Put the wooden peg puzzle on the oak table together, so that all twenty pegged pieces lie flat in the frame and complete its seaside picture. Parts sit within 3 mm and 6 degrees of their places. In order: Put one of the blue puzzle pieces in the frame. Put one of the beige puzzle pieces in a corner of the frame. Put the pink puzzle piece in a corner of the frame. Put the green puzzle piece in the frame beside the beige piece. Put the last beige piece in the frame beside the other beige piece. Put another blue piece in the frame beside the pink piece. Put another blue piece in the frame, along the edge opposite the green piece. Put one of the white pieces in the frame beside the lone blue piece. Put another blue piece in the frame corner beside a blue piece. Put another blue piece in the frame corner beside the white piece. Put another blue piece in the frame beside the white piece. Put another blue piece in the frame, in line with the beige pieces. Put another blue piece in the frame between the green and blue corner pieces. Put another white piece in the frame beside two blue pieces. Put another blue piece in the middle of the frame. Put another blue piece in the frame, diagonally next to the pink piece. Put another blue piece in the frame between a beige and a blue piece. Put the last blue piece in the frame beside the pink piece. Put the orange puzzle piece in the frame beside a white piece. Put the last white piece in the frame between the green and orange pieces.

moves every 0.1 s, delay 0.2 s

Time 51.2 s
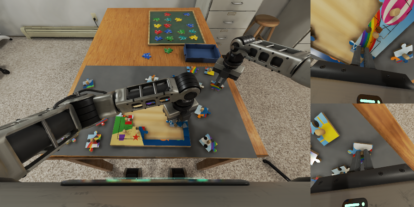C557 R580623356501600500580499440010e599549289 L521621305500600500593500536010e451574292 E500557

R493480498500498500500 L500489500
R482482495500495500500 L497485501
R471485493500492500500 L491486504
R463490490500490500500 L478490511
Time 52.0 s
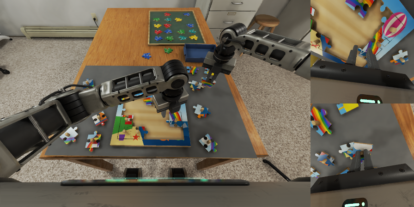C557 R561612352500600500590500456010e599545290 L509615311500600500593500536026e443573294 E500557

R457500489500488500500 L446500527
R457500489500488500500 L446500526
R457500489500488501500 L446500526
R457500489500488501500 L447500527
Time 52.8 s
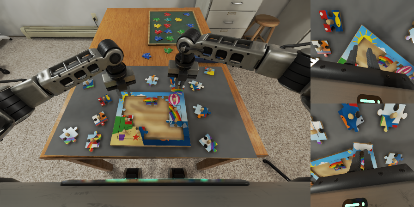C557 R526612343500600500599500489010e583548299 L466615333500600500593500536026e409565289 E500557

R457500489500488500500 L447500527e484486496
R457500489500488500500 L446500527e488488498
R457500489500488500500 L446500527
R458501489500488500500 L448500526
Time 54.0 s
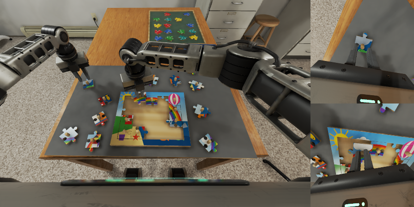C557 R483613332500600500595500532010e549549305 L412617360500600500593500536026e401554290 E500557

hold
R500505500 L501504499
R500510500 L501508499
R500512500 L501510500
R500511500 L500510500
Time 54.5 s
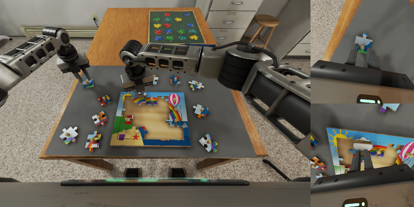C557 R483615332500600500595500532010e548550304 L413618360500600500593500536026e401555290 E500557

R500510500 L500509500
R500508500 L500508500
R500506500 L500506500
R500504500 L500504500
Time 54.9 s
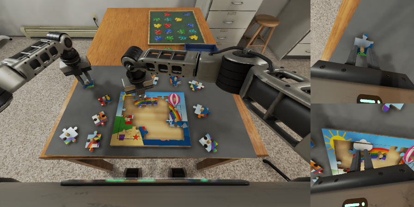C557 R483620332500600500595500532010e548552304 L413622360500600500593500536026e402556290 E500557

hold
hold
hold
R500501500500500500516 L500500500500500500474
hold
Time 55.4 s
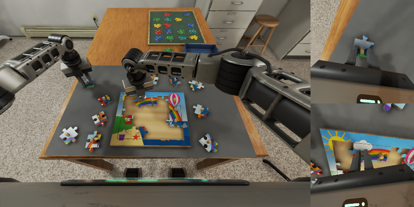C557 R483621332500600500595500532010e547553303 L413623360500600500593500536026e403557290 E500557

hold
hold
R500495500 L500496500
R500487500 L500489500
R502483501500503500500 L502482499
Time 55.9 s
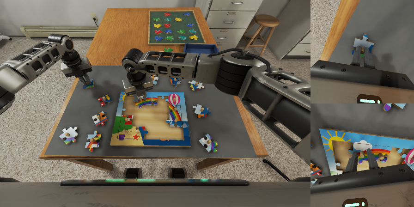C557 R483622332500600500595500532026e547553303 L413623360500600500593500536010e403557290 E500557

R505485502500507500500 L506479496
R512489506499516499500 L514481491500501500500
R520494511498527499500 L523486485500502500500e490497493
R525498514497535500500 L530491481499503500500
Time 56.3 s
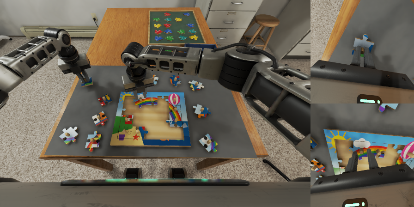C557 R483616332500600500596500529026e549550304 L413618360500600500593500536010e400555289 E500557

R528500514497539501500 L534495479499503499500
R529500514497540501500 L535498479500503499500
R529500515497540501500 L535499479500504500500
R529500516497540502500 L535499479499504500500
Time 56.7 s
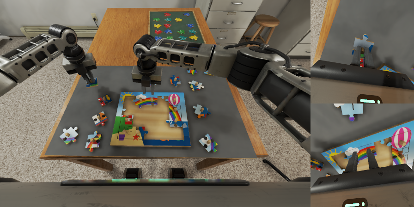C557 R494614338500600496598500480026e556550304 L426613352500600500594500533010e397556286 E500557

R528500516497540503500 L535500478499503500500
R528500516498540503500e522507494 L535501478500503500500
R528500516498541502500 L535501479500503500500
R528500516499541503500 L535500479500503500500
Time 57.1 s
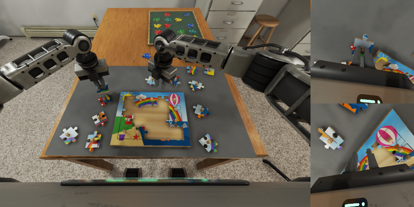C557 R506614344493600493569500428026e566551303 L441612343500600500596500528010e398559285 E500557

R528500517500540503500 L535500479500504499500e510505505
R528500518500540503500 L535500479500504500500
R528500518500540503500 L535500479499503500500
R529500518501541503500 L535500478499503500500
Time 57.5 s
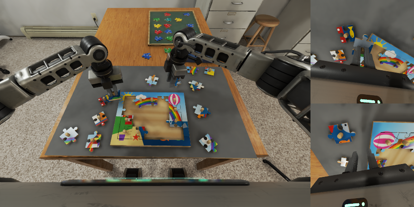C557 R518614351486599498515500401026e575554300 L456612333500600500597500523010e401562286 E500557

R529499518501541504500 L535500478500503500500
R530500518502540503500 L535500479500504500500
R530500518502540503500 L535500479500504499500
R530500518503540502500 L535500479500503499500
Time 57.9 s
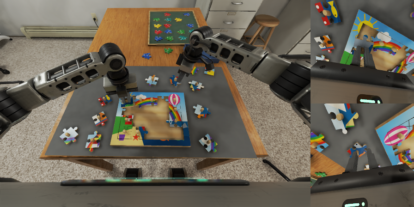C557 R531614359483598509456500410026e583555297 L471612324499600500598501518010e409565289 E500557

R531499518503541502500 L534500478500503500500
R531500518503541502500 L534500478500504500500
R532500517503541501500 L535500479500504500500e527503509
R532500517504540500500 L535500479499503500500e526495513
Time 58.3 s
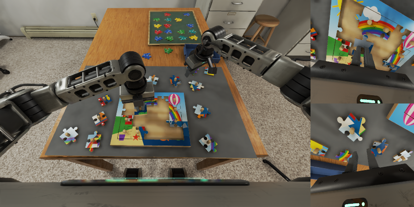C557 R544614367488597521413500451026e588555294 L486612314500600500599500513010e419569291 E500557

R532499517504540500500 L535500479500503500500e528495511
R532499516504541500500 L535500479500503500500e530500506
R532499516503541499500 L535500478500503499500
R532500515503539498500 L534500479500503499500
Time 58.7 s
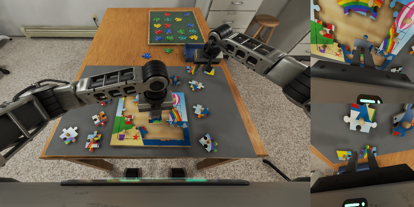C557 R558614374503596529400500510026e589555294 L501612305499600500600501508010e431569295 E500557

R530500514503537498500 L532501480500503500500e531497503
R525502510502531498500 L526502484500503500500e525491506
R516503507502521499500 L518502489
R508504504501511499500 L509503494
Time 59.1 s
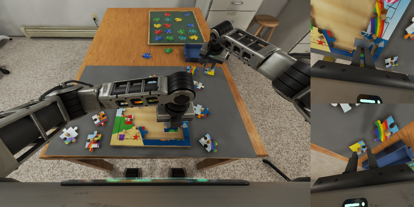C557 R572614381521594526423500563026e582553298 L516612295500600500600500504010e445569296 E500557

R503505502 L503504498
R501504501500501500500 L500504500
R500502500
hold
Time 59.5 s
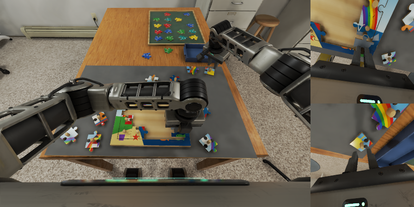C557 R577615382528594522437500578026e576552300 L521614292500600500600500502010e449568296 E500557

hold
R499504500 L501505500
R499508500500500499500 L501510500
R499510500 L500512500
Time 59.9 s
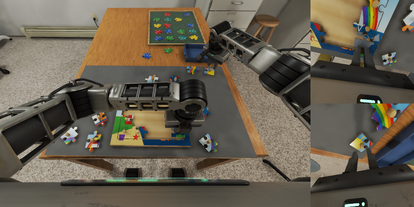C557 R577616382527594522438500578026e575552300 L521614292500600500600500502010e449568296 E500557

R499509500 L500511500
R499509500 L500510500
R499508500 L500508500
R500506500 L500506500
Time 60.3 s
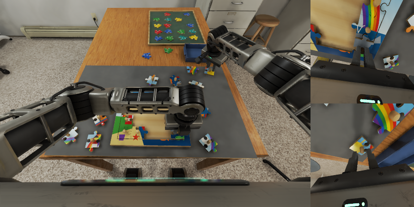C557 R577619383528593522438500578026e573553301 L521619292500600500600500502010e449570295 E500557

R501504500 L500504500
hold
hold
hold
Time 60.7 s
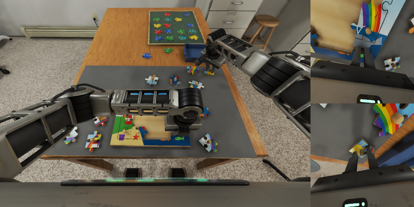C557 R577622382528593522438500578026e571554301 L521621292500600500600500502010e449571294 E500557

R499500500500500500474 L500501500500500500516
hold
hold
hold
R500496500 L500495501
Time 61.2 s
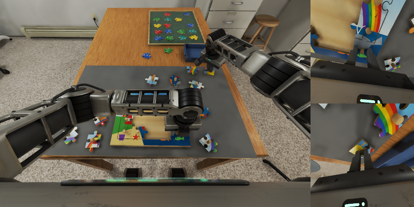C557 R576622382528593522438500578010e571554301 L521622292500600500600500502026e449571294 E500557

R500488500 L500488500
R498482499500497500500 L497484500
R492480497500493500500 L492485500
R482482494500484500500 L482490500
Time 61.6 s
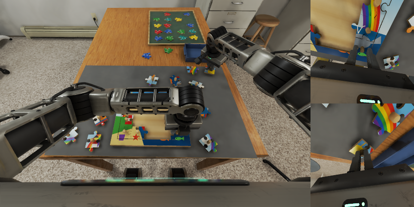C557 R576619382528593522437500578010e573554301 L521618292500600500600500502026e449570295 E500557

R471485489500473500500 L471495499
R462490484499465500500 L462498499e463497500
R456495483499461500500 L458499499
R454498482500460500500 L456500500
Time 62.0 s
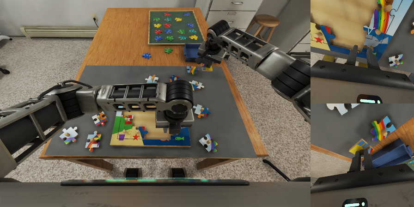C557 R567612379521593530417501556010e583553297 L511615292500600500600500502026e442569296 E500557

R454500481500460501500 L456501500
R454500481499459501500 L456500499
R454501481499459500500 L456500499
R455500480500459500500 L456500500
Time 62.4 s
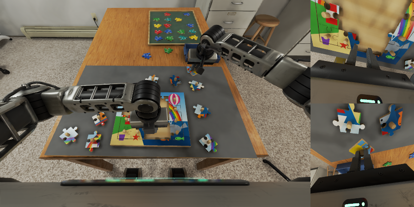C557 R547611371500593536400501499010e589555293 L492615292500600500600500502026e423568293 E500557

R455500479500459500500 L456500500
R455500479500459500500 L456500499e458482479
R455500479500459500500 L456501499
R456500478499459500500 L456500500
